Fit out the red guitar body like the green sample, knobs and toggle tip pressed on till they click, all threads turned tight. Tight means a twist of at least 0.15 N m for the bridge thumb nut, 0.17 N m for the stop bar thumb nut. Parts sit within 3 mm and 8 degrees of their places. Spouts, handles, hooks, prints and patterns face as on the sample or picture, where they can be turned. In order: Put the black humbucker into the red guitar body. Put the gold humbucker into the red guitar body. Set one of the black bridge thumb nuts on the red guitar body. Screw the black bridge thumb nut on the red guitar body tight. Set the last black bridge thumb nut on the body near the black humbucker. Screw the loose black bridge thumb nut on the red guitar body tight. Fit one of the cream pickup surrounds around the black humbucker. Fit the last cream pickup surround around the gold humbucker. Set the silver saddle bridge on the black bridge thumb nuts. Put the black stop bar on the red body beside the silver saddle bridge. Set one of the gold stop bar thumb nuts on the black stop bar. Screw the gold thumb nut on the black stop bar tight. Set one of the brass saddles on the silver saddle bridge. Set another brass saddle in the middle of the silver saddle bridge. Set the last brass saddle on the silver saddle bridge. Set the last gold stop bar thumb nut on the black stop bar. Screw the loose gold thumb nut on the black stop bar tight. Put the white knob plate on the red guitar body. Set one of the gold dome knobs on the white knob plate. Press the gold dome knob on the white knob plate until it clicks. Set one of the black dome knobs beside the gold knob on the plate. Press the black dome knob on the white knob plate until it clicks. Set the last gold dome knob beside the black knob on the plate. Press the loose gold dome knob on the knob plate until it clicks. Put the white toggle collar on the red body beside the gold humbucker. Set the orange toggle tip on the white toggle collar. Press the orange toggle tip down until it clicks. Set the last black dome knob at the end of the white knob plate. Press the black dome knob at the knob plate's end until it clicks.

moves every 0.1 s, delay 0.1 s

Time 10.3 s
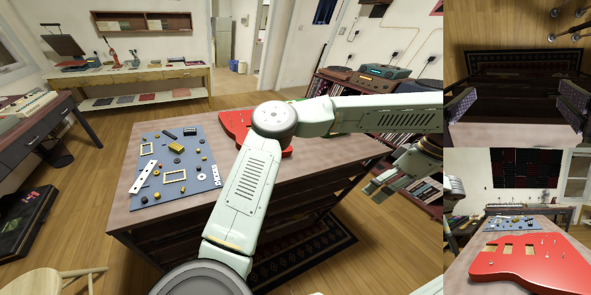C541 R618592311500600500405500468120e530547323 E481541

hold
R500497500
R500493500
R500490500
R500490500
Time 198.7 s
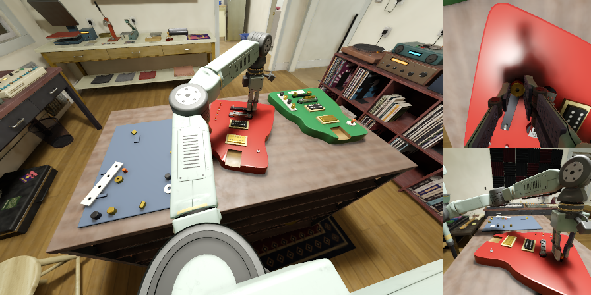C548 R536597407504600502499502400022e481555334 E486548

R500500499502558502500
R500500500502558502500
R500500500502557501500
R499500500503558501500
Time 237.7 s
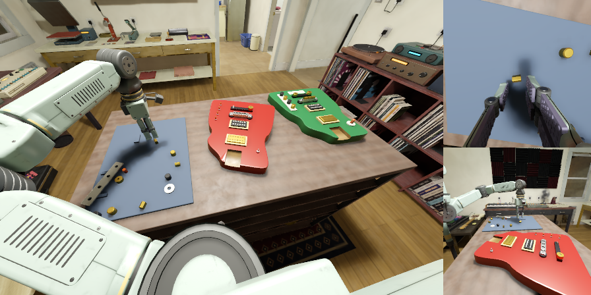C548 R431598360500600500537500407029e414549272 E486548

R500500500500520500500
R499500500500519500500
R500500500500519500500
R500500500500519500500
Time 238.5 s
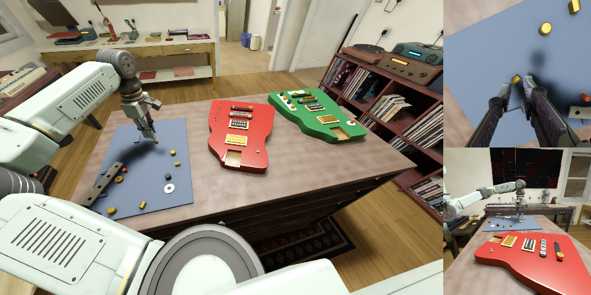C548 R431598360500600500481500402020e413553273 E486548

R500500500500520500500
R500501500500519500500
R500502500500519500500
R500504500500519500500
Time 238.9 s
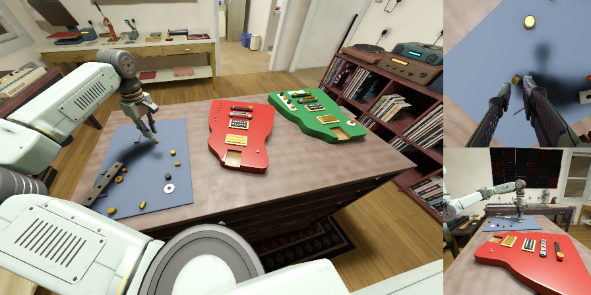C548 R431598360501600500455500411020e413554273 E486548

R500505500500519501500
R500503500500520501500
R501501500500520500500
R500500500500518500500
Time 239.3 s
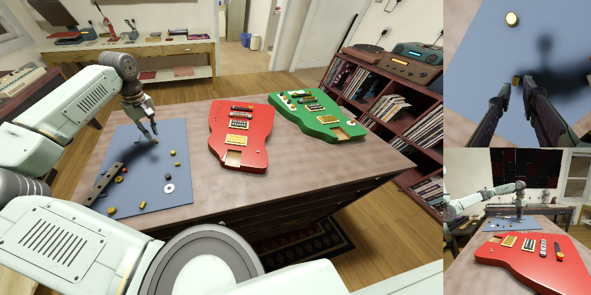C548 R431599360500600500432500427020e413556274 E486548

R500500500500516500500
R500500500500512500500
R500500500500507500500
hold
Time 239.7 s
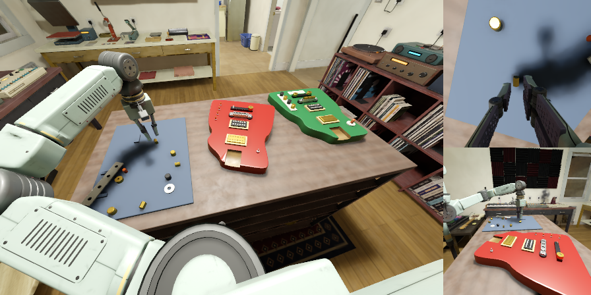C548 R431599360500600500417500445020e412558274 E486548

hold
R501502501500500500500
R501504502500501500500
R501509502
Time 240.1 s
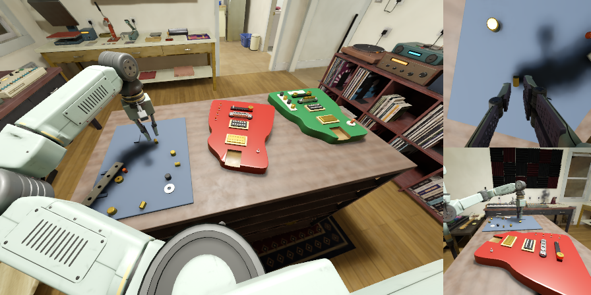C548 R431600361500600500415500447020e412558274 E486548

R500514501
R500517500
R500516500
R500511500
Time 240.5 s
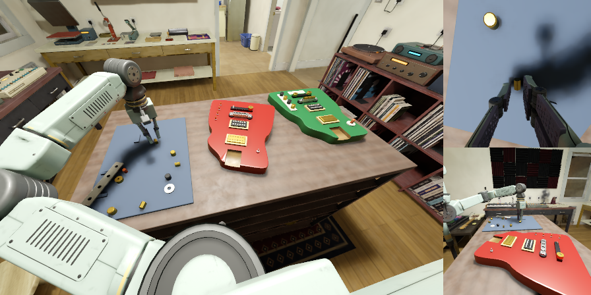C548 R432605361500600500415500448020e412560274 E486548

R500506500
hold
hold
R500500500500500500480
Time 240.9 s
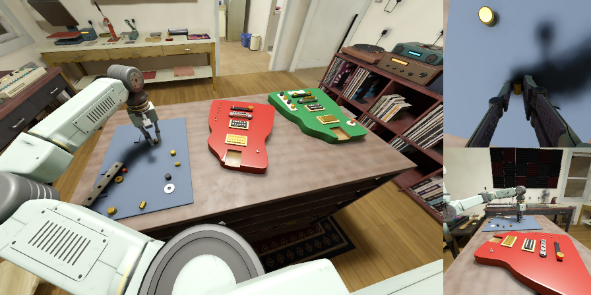C548 R432608361500600500415500447020e412562274 E486548

hold
hold
hold
hold
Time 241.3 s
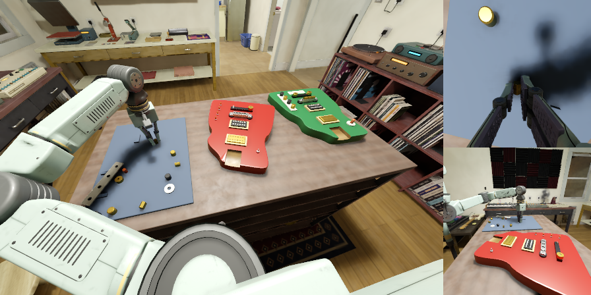C548 R432608361500600500415500447012e412562274 E486548

hold
hold
hold
R500497500
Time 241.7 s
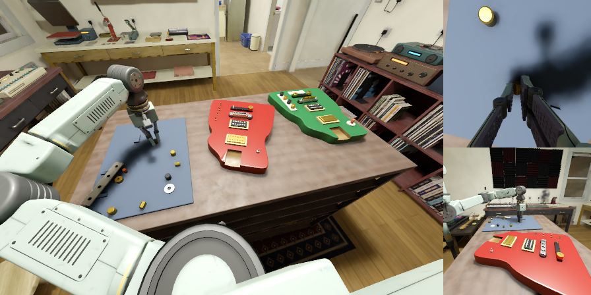C548 R432608361500600500415500447011e412562274 E486548

R501492500
R504482501500499500500
R510472503500498500500
R523466508500495500500
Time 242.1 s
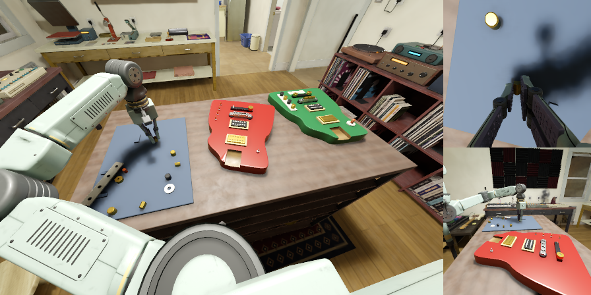C548 R433603361500600500415500447011e412560275 E486548

R536467512500491500500
R545475516500489500500
R549484517500488500500
R550493517500487500500
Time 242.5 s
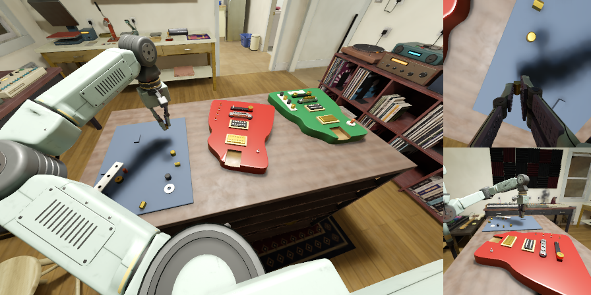C548 R448591367500600500423500436011e417552283 E486548

R552497517500487499500
R552500517500487499500
R550500518500487500500
R551500517500487500500
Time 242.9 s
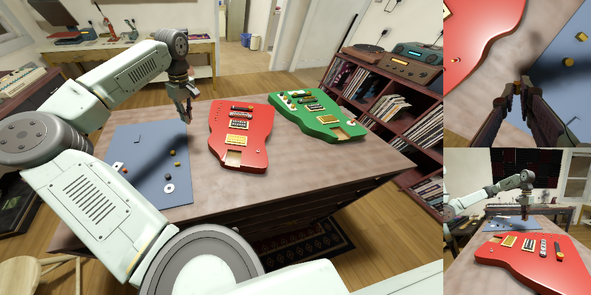C548 R470590374500600500436500423011e425548295 E486548

R550500517501488500500e527491527
R550500517501488499500e529491527
R551500517501488499500
R551500517500487500500
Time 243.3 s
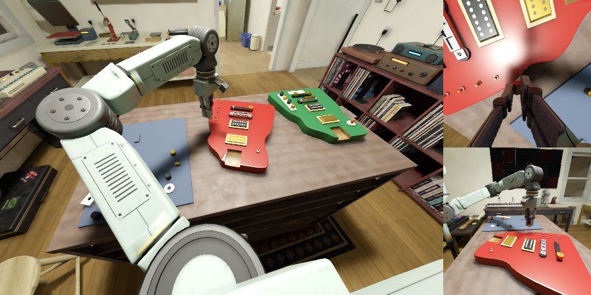C548 R491590381500600500451500413011e437544307 E486548

R552500518500487500500
R551500517501487500500
R550499517501488500500
R548499516501488500500
